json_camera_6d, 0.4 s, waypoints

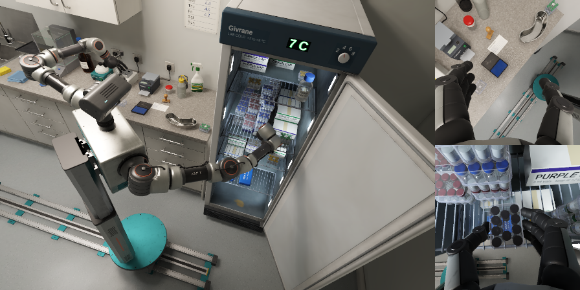R 284 -48 1494, 10 10 99, 96 26 -12, 52, tips 0 -38 145, 23 31 147, 0 33 147, -23 33 146. L -608 -457 1543, 39 49 78, 32 72 -61, 118, tips 0 68 145, 23 -67 147, 0 -67 146, -23 -67 146. Base. Camera 1242, 9 -67 -74
{"right": {"position": [0.284, -0.048, 1.494], "rotation": [0.274, -0.959, 0.072, 0.957, 0.264, -0.121], "gripper": 0.052, "thumb": [0.000, -0.038, 0.145], "index": [0.023, 0.031, 0.147], "middle": [0.000, 0.033, 0.147], "ring": [-0.023, 0.033, 0.146]}, "left": {"position": [-0.608, -0.457, 1.543], "rotation": [0.864, -0.490, -0.119, 0.324, 0.720, -0.614], "gripper": 0.118, "thumb": [0.000, 0.068, 0.145], "index": [0.023, -0.067, 0.147], "middle": [0.000, -0.067, 0.146], "ring": [-0.023, -0.067, 0.146]}, "base": [0.000, 0.000, 0.000]}

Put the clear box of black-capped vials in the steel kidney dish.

{"right": {"position": [0.284, -0.052, 1.483], "rotation": [0.274, -0.959, 0.072, 0.957, 0.264, -0.121], "gripper": 0.037, "thumb": [0.000, -0.027, 0.143], "index": [0.023, 0.024, 0.146], "middle": [0.000, 0.024, 0.146], "ring": [-0.023, 0.029, 0.146]}, "left": {"position": [-0.608, -0.457, 1.543], "rotation": [0.864, -0.490, -0.119, 0.324, 0.720, -0.614], "gripper": 0.118, "thumb": [0.000, 0.068, 0.145], "index": [0.023, -0.067, 0.147], "middle": [0.000, -0.067, 0.146], "ring": [-0.023, -0.067, 0.146]}, "base": [0.000, 0.000, 0.000]}
